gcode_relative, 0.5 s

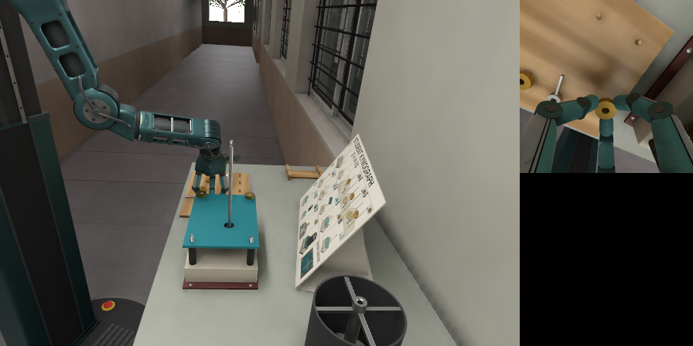R 326 283 59, 0 0 -100, 36 -93 0, 21, tips 0 -19 152, 16 9 152, -16 10 152. Base. Camera 720 -520 586, -26 86 -44, 95 32 6

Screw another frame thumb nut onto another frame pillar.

G91 G1 X-1.6 Y-64.4 Z91.5 A-0.3 B0.1 C-5.6 S6.8
